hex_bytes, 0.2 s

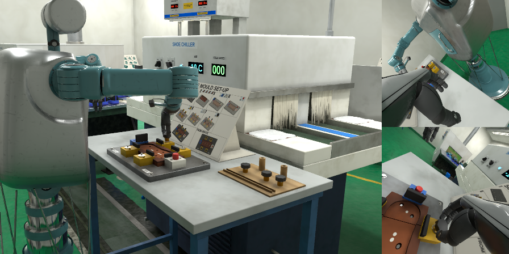R -94 359 1425, 0 100 1, -19 -1 98, 23, tips 13 28 124, 24 66 125, 6 66 125. L -432 289 1634, 0 100 0, -40 0 92, 64, tips 15 -7 124, 21 -87 126, 4 -86 125. Base. Camera 442, 0 23 97, 100 -1 0

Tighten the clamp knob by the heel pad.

8047FD7FF81B80A972EA180080080080080080080080080080080080080080080053C800800800800800800800800800800800800
